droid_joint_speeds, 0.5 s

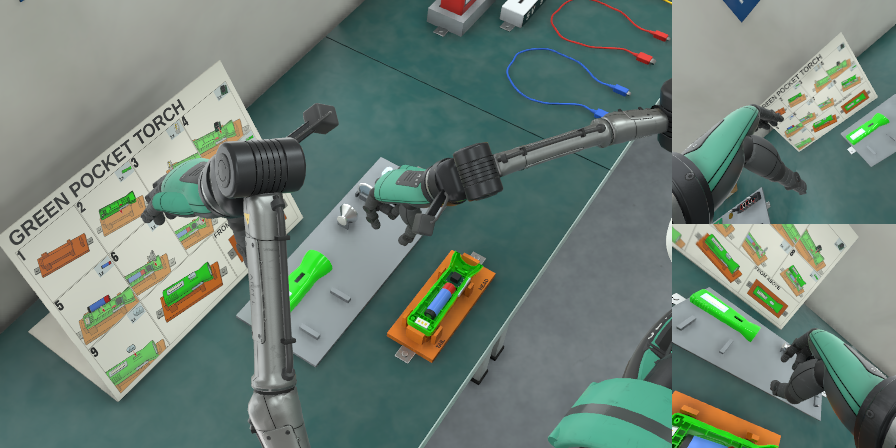R joints 67 37 -77 106 33 -71 64, 535 -58 86, 5 3 -100, 99 12 5, 20, tips 15 22 124, 15 71 126, 6 43 74, -10 40 66, -22 39 59. L joints 76 44 -32 99 54 -105 30, 548 257 374, 0 0 -100, -100 0 0, 96, tips 15 12 123, 21 -106 124, 4 -106 125, -12 -107 122, -28 -104 102. Torso joints 271. Camera 47 624 1157, 41 -47 -79, -75 -66 1

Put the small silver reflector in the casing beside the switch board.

[0.08, -0.26, 0.00, -0.74, 0.15, 0.35, -0.35, 0.79, 0.000, 0.000, 0.000, 0.000, 0.000, 0.000, 0.000, 0.000, 0.000, 0.000, 0.000, 0.000, 0.000, 0.000, 0.000, 0.00, 0.00, 0.00, 0.01, 0.00, 0.00, 0.00, 0.00, 0.000, 0.000, 0.000, 0.000, 0.000, 0.000, 0.000, 0.000, 0.000, 0.000, 0.000, 0.000, 0.000, 0.000, 0.000, 0.000]
